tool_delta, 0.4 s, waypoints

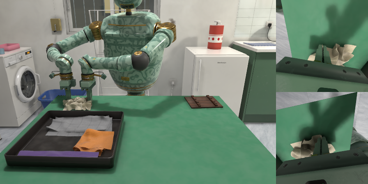R -392 461 1107, 0 100 -2, -4 2 100, 2. L -271 461 1093, 0 100 0, -10 0 -99, 2. Base. Camera 479, 0 36 93, 100 1 0

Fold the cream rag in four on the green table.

R502496473500500502498 L503501472496501500498 B500500500
